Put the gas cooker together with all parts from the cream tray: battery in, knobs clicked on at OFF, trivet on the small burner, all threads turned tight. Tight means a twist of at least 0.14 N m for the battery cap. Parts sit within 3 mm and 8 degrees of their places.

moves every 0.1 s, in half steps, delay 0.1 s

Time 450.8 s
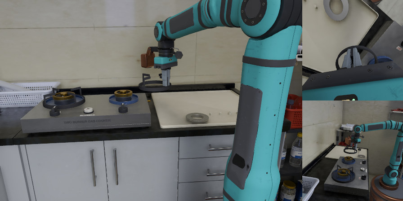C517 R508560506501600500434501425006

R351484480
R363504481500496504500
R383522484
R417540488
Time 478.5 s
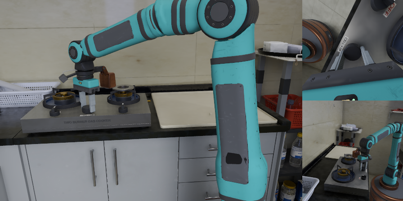C517 R434578473500600500431500572049

R504502498500636500500
R504502498500632500500
R504500498500604500500
R504500498500568500500
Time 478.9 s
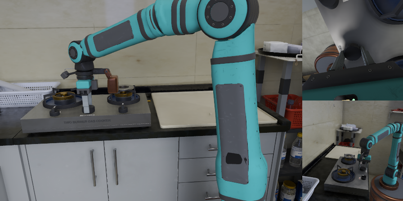C517 R434578473500600500505500600049

R504500498500534500500
hold
hold
hold
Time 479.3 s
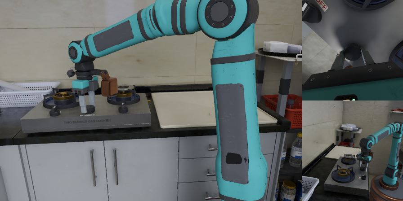C517 R434578473500600500535500594049

hold
R504500498500500500510
R504498498500492500509
R502496498500456500500
R502496500500414500500
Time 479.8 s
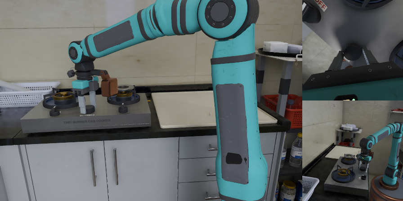C517 R434578473500600500533500595058

R502496500500382500500
R502498498500370500500
R502496498500368500500
R502498498502368500500
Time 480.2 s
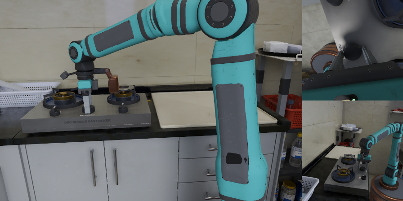C517 R434578473500600500467500594058

R502496498502366500500
R502498498502366500500
R502496498500366500500
R502498498500368500500
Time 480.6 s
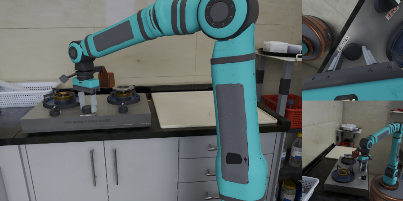C517 R434578473500600500409500543058

R502496500500368500500
R502496498500368502500
R502496498500366502500
R502498498500366500500
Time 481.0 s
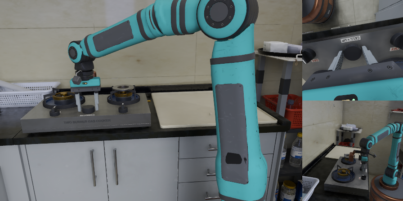C517 R434578473500600500406500466058

R502498500500368500500
R502498500500368500500
R502496498500368502500
R502496498500366502500
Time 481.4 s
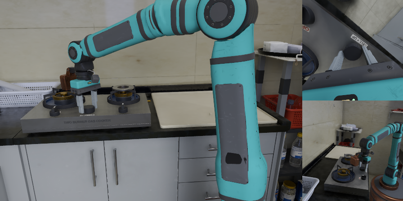C517 R434578473500600500458500409058

R502496498500366500500
R502498500500368500500
R502498500500368500500
R502498498500368500500
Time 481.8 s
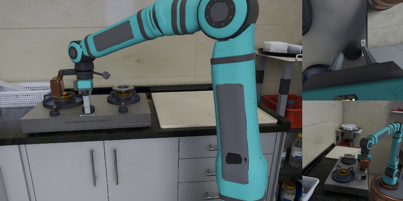C517 R434578473500600500536500407058

R502498498500366500500
R502498498500366500500
R502496500500366500500
R502496500500368500500
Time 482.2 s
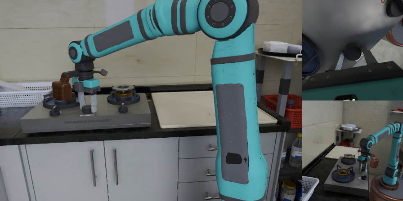C517 R434578473500600500592500460058

R502496498500368500500
R502498498500372500500
R502498498500396500500
R502498498502424500500
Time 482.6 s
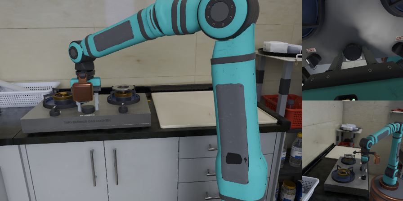C517 R434578473500600500593500535058

R502498498502454500500
R502496498502474500481
hold
hold
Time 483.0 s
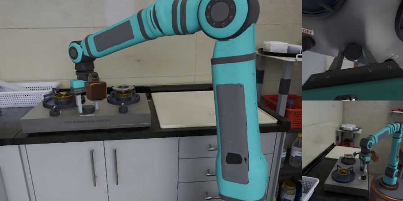C517 R434578473500600501580500560049

hold
R502496500500508500500
R502498500500546500500
R502498500500590500500
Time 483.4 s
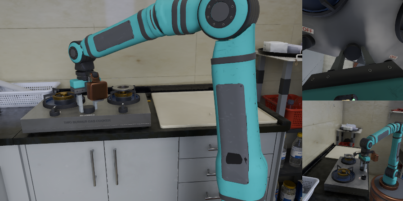C517 R434578473500600500581500558049

R502498500500622500500
R502498500500634500500
R502498500500638500500
R502498500498638500500
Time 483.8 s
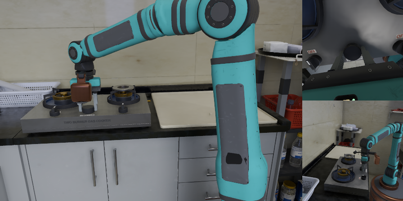C517 R434578473500600501600500494049

R502498500498640500500
R502498500500640500500
R502498500500640500500
R504498500500638500500
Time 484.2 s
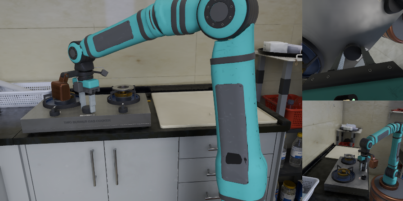C517 R434578473500600500563500423049

R504498498500638502500
R504498498500638502500
R504498498500640500500
R504498498500640500500
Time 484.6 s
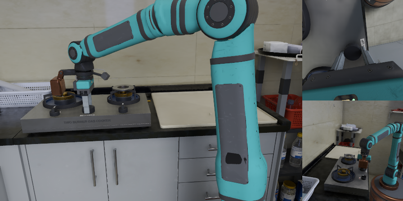C517 R434578473500600500487500401049

R504498498500640500500
R504498498500638500500
R504498498500638502500
R504498498500640502500
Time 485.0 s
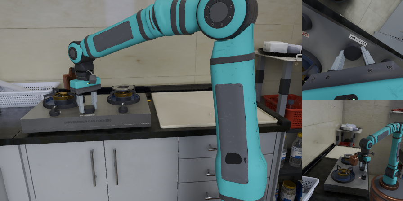C517 R434578473500600500419500442049

R504498498500640502500
R502498498500640502500
R502498498500638502500
R502498498500638502500
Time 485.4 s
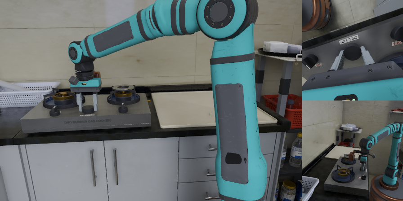C517 R434578473500600500402500520049

R502498498500638500500
R502498498500638500500
R502500498500638500500
R502500498500638500500
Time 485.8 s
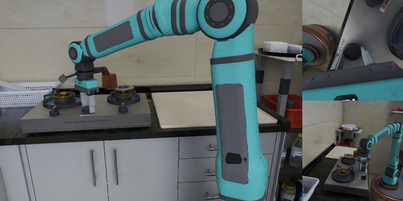C517 R434578473500600500440500580049

R502500498500636500500
R502500498500628500500
R502498498500590500500
hold
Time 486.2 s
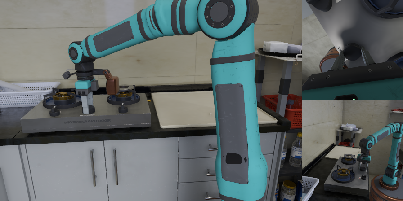C517 R434578473500600500524500597049

hold
hold
hold
R502498498500500500510
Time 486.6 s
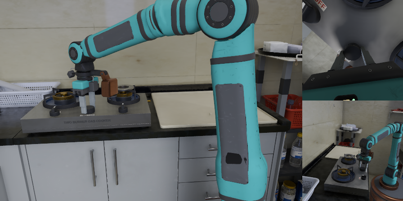C517 R434578473500600500535500594049

R502498498502500500509
hold
hold
R502496500500494500500
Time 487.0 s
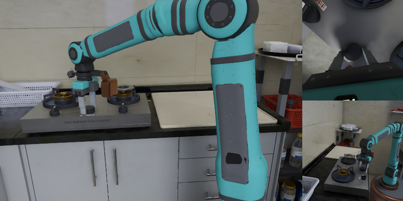C517 R434578473500600501535499594058

R502498500500458500500
R502498500500416500500
R502498498500384500500
R502496498500372500500
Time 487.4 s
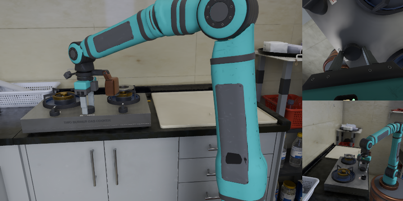C517 R434579473500600500497500600058

R502496498500370500500
R502496498500370500500
R502498498500370500500
R502498498500374500500
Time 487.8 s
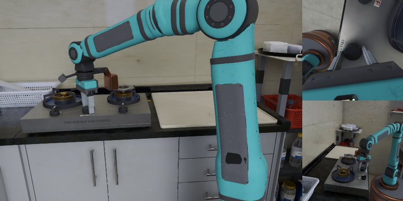C517 R434578473500600500428500569058

R502498498500398502500
R502496498502426502500
R502496498502456502500
R502496498502474500481
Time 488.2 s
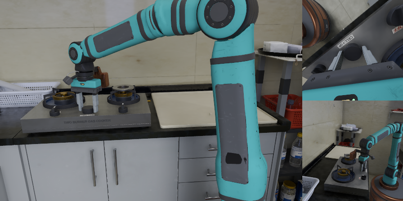C517 R434578473500600500404500528058

R502498500500488500500
hold
hold
R502498500500508500500
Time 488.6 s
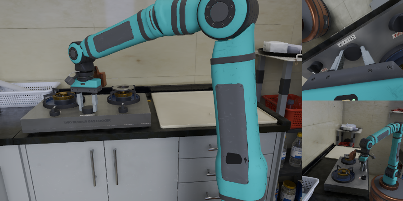C517 R434578473500600500402500520049

R502498500500546500500
R502498500500586500500
R502498500500598500500
R502498500500588500500
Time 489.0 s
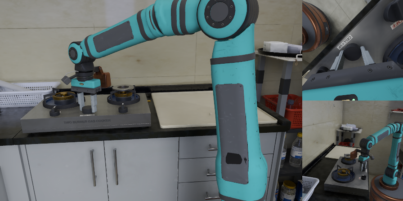C517 R434578473500600500416500554049

R502498498500574500500
R502498498500566500500
R502498498500554500500
R504498500500542500500
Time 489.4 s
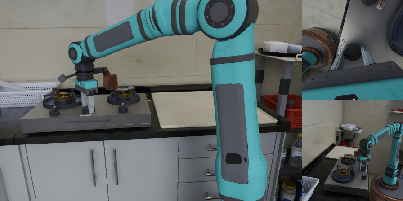C517 R434578473500600500444500583049

R504498500500534500500
R504498500500530500500
R504498498500530500500
R504498498500530500500
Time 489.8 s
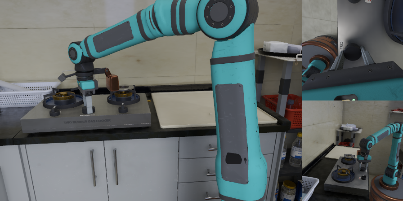C517 R434578473500600500461500592049

R502498498500530500500
R504498498500530500500
R504498498500530500500
R504498498500530500500
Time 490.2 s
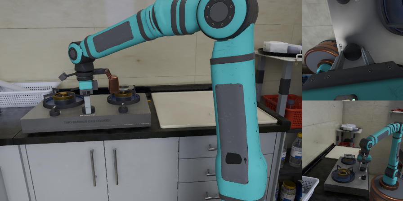C517 R434579473500600500478500597049

R504498498500530500500
R504498498500528500500
R504498498500520500500
hold
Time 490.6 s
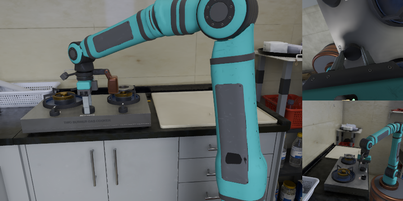C517 R434579473500600500492500600049

hold
hold
R502498498500500500500
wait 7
R502498498500500500510
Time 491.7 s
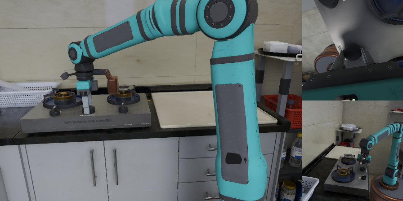C517 R434579473500600500494500600049

R502498498500500500509
hold
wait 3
R502480498
R506460498
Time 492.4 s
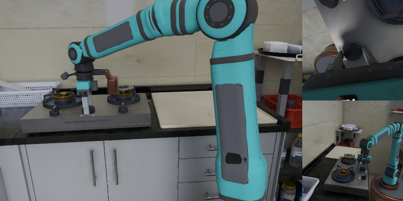C517 R434579473500600500494500600058

R514428491
R523404485
R533390476
R539388472
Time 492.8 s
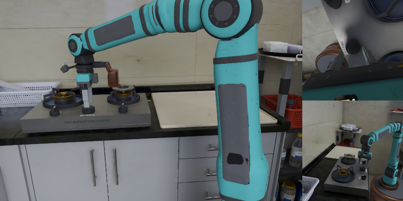C517 R436567472500600500494500600058

R541402472
R537420474500500502540
R529448480500500500540
R521470485500500500540
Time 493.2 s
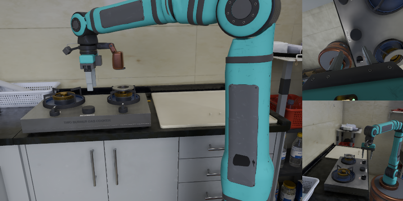C517 R442551467500600501494499600077

R514488491500500500522
hold
hold
hold
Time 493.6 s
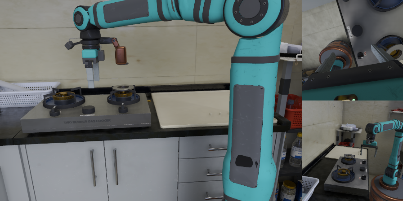C517 R444549466500600501494499600110

hold
hold
hold
hold
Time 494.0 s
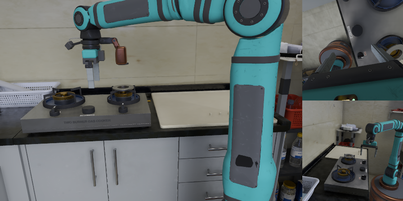C517 R444549466500600500494500600110

hold
hold
hold
hold
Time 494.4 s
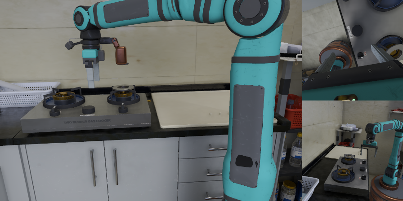C517 R444549466500600500494500600110

done
